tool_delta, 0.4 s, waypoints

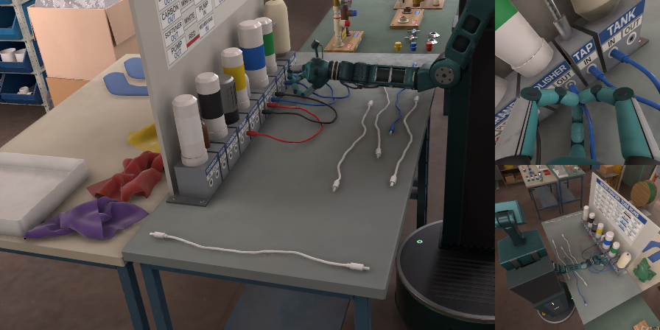R 52 807 1893, -73 44 52, 61 76 22, 3, tips 0 -7 132, 9 5 136, -11 6 136. Base. Camera 850, -6 50 86, 99 12 0

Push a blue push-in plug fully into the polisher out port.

R500495509500500500497t500504498i487493490m513492490 B500500500
